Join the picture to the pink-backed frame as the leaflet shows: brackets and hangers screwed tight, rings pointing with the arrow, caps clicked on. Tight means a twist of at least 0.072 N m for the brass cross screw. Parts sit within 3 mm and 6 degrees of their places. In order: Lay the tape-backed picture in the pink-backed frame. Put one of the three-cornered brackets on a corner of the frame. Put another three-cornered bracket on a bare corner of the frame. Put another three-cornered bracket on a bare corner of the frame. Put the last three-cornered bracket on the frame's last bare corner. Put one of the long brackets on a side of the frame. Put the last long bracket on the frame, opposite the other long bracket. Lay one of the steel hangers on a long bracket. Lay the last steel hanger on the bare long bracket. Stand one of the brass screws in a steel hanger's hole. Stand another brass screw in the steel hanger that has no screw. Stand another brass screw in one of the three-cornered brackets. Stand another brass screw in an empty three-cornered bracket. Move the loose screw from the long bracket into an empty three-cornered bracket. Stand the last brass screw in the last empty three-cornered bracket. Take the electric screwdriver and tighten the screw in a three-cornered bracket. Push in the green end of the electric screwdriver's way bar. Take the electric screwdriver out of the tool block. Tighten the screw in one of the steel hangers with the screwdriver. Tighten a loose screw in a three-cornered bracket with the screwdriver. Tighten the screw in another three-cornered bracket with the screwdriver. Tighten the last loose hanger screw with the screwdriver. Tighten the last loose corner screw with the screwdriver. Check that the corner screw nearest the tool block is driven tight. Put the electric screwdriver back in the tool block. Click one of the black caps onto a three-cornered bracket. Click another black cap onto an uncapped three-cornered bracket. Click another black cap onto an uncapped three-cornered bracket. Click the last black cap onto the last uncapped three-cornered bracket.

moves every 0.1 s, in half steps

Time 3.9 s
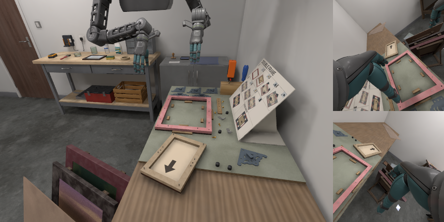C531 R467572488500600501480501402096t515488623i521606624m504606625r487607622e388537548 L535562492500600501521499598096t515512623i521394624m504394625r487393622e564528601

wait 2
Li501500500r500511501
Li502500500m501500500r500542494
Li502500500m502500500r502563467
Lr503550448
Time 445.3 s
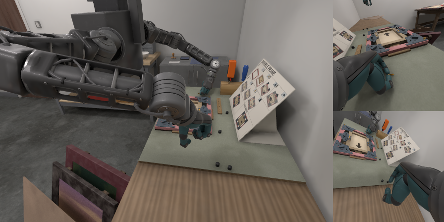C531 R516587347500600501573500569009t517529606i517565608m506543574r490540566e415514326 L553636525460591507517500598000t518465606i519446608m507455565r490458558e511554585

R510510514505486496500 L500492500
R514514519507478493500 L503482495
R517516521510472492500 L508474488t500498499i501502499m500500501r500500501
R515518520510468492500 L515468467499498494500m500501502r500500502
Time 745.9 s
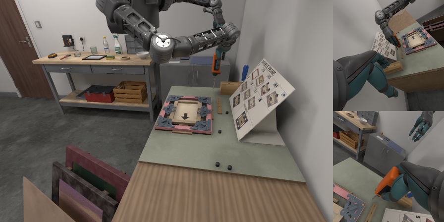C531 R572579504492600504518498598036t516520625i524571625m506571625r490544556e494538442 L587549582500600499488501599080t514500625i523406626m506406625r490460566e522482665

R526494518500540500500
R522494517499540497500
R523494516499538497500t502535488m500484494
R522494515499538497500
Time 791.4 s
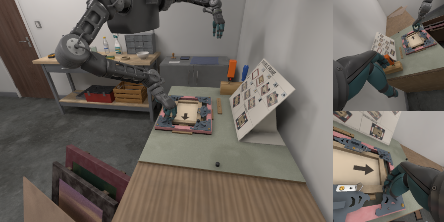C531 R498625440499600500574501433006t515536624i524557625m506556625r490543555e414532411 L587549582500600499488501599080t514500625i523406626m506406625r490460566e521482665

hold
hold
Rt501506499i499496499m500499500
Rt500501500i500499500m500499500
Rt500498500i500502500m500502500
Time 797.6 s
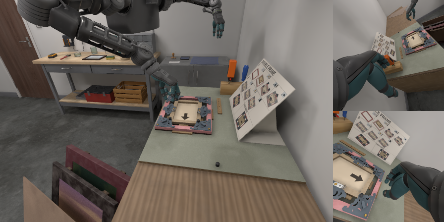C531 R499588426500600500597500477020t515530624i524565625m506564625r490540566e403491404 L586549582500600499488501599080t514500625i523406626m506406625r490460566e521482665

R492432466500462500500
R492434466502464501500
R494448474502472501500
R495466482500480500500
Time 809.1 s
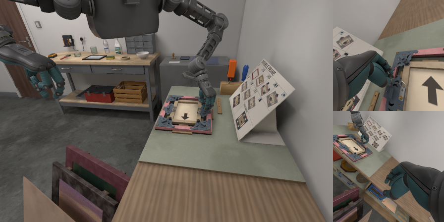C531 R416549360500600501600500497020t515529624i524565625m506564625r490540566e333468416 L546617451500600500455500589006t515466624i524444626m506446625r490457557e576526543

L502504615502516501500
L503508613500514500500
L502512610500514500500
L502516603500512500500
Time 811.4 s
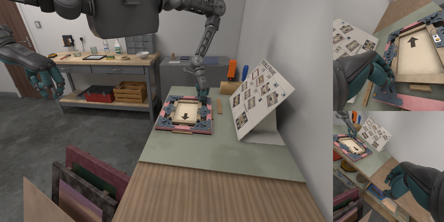C531 R417549360500600501600500497020t515529624i524565625m506564625r490540566e333468416 L547624487500600501469499595007t516467624i524444626m506446625r490457556e575508560

hold
hold
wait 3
Lt501494498i499505498m500501499
Lt500498500i500501500m500501500
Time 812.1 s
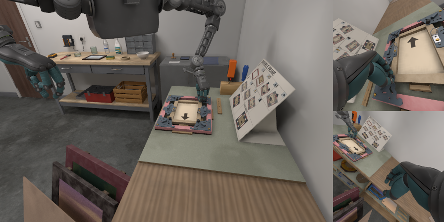C531 R417549360500600501600500497020t515529624i524565625m506564625r490540566e333468416 L547624487500600501469499595007t516467624i524444626m506446625r490457556e575508560

Lt500501500i500499500m500499500
Lt500503500i500496500m500496500
Lt500505500i500493500m500493500r500500501
Lt500506499i500490499m500490500r500502505
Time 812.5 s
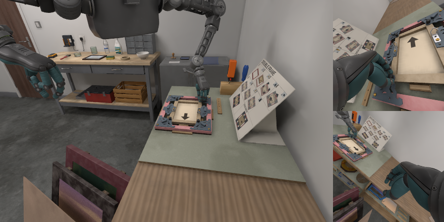C531 R416549360500600501600500497020t515529624i524565625m506564625r490540566e333468416 L547624487500600501469499595014t515470625i524440626m506442625r490457556e575508560

Lt500502499i500495499m500493500r500501505
Lt500499500r500501505
Li500501500r500501505
Lr500501505
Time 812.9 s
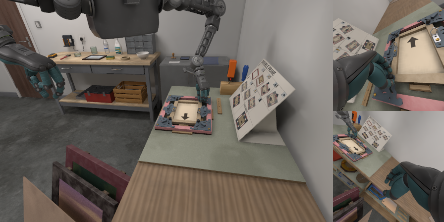C531 R416549360500600501600500497020t515529624i524565625m506564625r490540566e333468416 L547624487500600501469499595022t515472624i524435625m506435625r490459562e575508560

L500498500
L500494500
L501490498
L502486497
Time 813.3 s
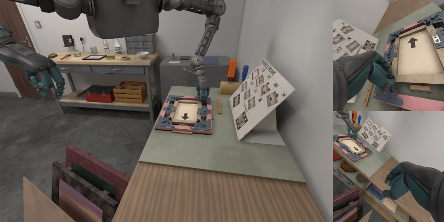C531 R416549360500600501600500497020t515529624i524565625m506564625r490540566e333468416 L547623487500600501469499595021t515471624i524435625m506435625r490459566e575508560

L504486493
L504488491499498502500
L502492487
L502496487
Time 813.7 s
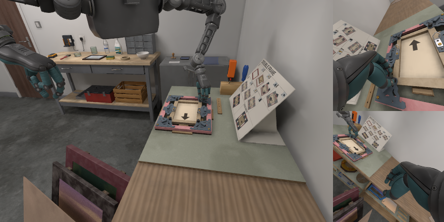C531 R417549360500600501600500497020t515529624i524565625m506564625r490540566e333468416 L548621486499600501468499595021t515471624i524435625m506435625r490459566e576506560

L502502489
L503506495
L501508498
L501508498
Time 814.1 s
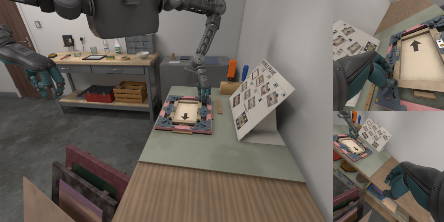C531 R417549360500600501600500497020t515529624i524565625m506564625r490540566e333468416 L548621484499600501468499595021t515471624i524435625m506435625r490459566e576507560

L501510498
L500510500t499498500
hold
hold
hold
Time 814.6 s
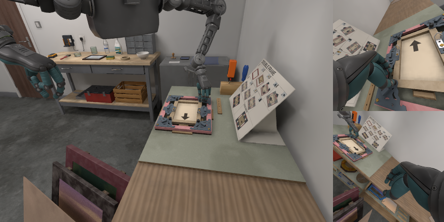C531 R417549361500600501600500497020t515529624i524565625m506564625r490540566e333468416 L548621484499600501468498595021t515472624i524435625m506435625r490459566e576508560

Lt500498500
L500516500t500497500
L500520500
L502522501
hold
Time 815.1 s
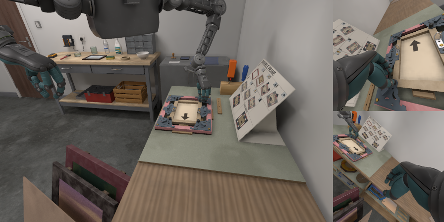C531 R417549361500600501600500497020t515529624i524565625m506564625r490540566e333468416 L548622484498600502469498595021t515472624i524435625m506435625r490459566e576508559

hold
hold
L501522498t500496499
hold
hold
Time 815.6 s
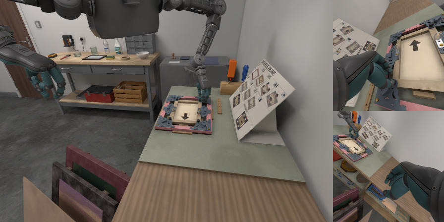C531 R417549361500600501600500497020t515529624i524565625m506564625r490540566e333468416 L548622484498600502469497595022t515472624i524435625m506435625r490459566e576508559

Lt501495500
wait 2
L498500499t501494500
L500496500496500495500
L499488497495502497500
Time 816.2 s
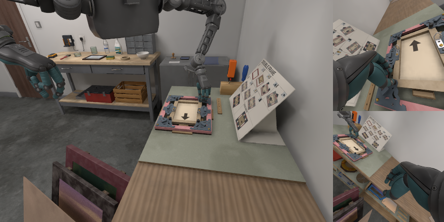C531 R416549360500600501600500497020t515529624i524565625m506564625r490540566e333469416 L548621484499600502469498595019t515470625i524435625m506435625r490459566e576507560

L501482498497502498500
L501484498t500501500
L500494500t499503500
Lt499504500
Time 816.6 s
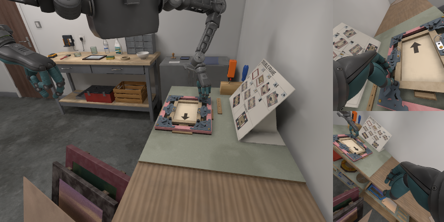C531 R416549360500600501600500497020t515529624i524565625m506564625r490540566e333468416 L548619484500600500469500595018t515468624i524435625m506435625r490459566e576505560

hold
L500498500t500507500i500494500m500494500
L500488500t500515500i500485500m500485500
L500476500t500514500
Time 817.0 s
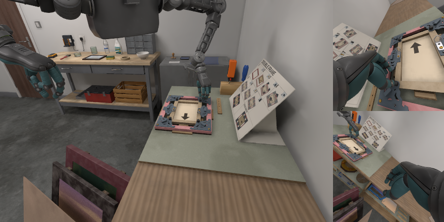C531 R416549360500600501600500497020t515529624i524565625m506564625r490540566e333468416 L548618484500600500469500595033t515476624i524429625m506429625r490459566e576505560

L504456498498502499500i500492500
L508438496500506500500
L519422494500514500500
L529410489500522500500
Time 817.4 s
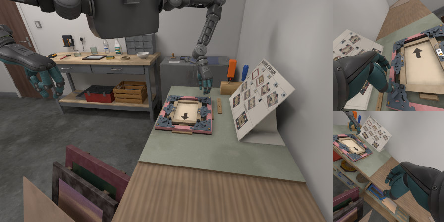C531 R416549360500600501600500497020t515529624i524565625m506564625r490540566e333468416 L550606483501600500474500597050t515486624i524421625m506420625r490459566e575493563

L539404485500528500500
L546402483500530500500
L550404483500530500500
L554406481500530500500
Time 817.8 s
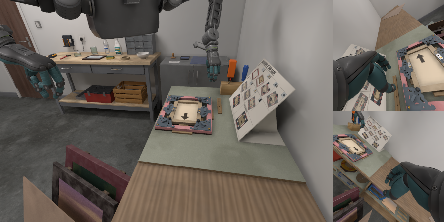C531 R416549360500600501600500497020t515529624i524565625m506564625r490540566e333468416 L559585480501600500495500600050t515486624i524421625m506420625r490459566e572471564

L555406479500530500500
L557408476500532500500
L557408476500532500500
L557410476501530503500
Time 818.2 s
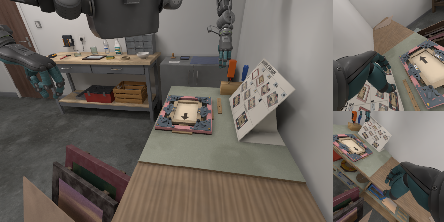C531 R417549360500600501600500497020t515529624i524565625m506564625r490540566e333468416 L570566475501600500517500598050t515486624i524421625m506420625r490459566e566446550

L558414479501528503500
L555422479500526500500e474456463
L545444484500520500500e487482487
L531468490500514500500e500500500
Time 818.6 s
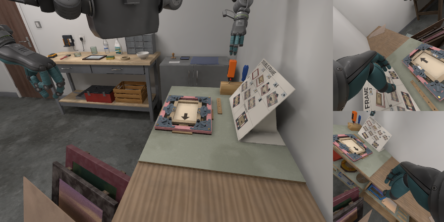C531 R417549360500600501600500497020t515529624i524565625m506564625r490540566e333468416 L581550470501600500535500594050t515486624i524421625m506420625r490459566e561435542

L518488495e505506503
L507496497
hold
hold
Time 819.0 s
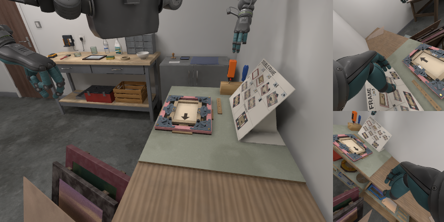C531 R416549360500600501600500497020t515529624i524565625m506564625r490540566e333468416 L583549470501600500538500593050t515486624i524421625m506420625r490459566e561436542

hold
hold
hold
hold
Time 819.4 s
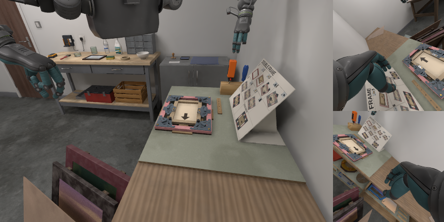C531 R416549360500600501600500497020t515529624i524565625m506564625r490540566e333468416 L583549470501600500538500593050t515486624i524421625m506420625r490459566e561436542

hold
hold
hold
hold
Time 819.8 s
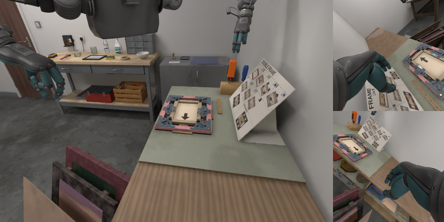C531 R416549360500600501600500497020t515529624i524565625m506564625r490540566e333468416 L583549470501600500538500593050t515486624i524421625m506420625r490459566e561436542

done
